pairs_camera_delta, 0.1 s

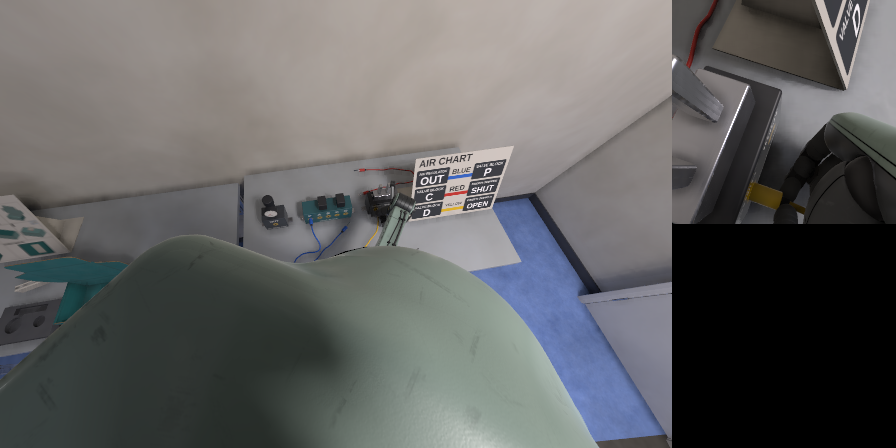R 182 -33 1036, -64 10 76, 76 24 60, 0, tips 21 44 128, 25 66 130, 8 53 76, -14 51 67. Base. Camera 1801, 0 -44 -90

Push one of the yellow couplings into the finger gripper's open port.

position x=-1 y=+1 z=-3 rotation rx=+0.0 ry=-0.1 rz=-0.5 thumb thumb_x=+3 thumb_y=+15 thumb_z=-8 index index_x=+3 index_y=-16 index_z=-9 middle middle_x=+0 middle_y=+0 middle_z=+0 ring ring_x=+0 ring_y=+0 ring_z=+0 | base forward=+0 left=+0 turn_left=+0.0
